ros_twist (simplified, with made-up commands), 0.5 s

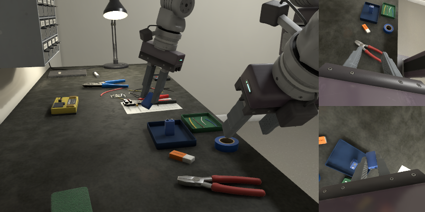R 533 -194 119, 26 -14 -96, 70 -65 28, 25. L 439 187 168, 0 -70 -71, -100 0 0, 54. Camera 666 584 344, -19 -93 -31, -98 20 -1

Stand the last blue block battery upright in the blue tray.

right_twist: {linear: {x: -0.032, y: 0.053, z: 0.003}, angular: {x: -0.41, y: 0.34, z: 0.43}}
right_gripper: {position: 0.000}
left_twist: {linear: {x: 0.000, y: 0.001, z: 0.000}, angular: {x: 0.00, y: 0.00, z: 0.00}}
left_gripper: {position: 0.054}
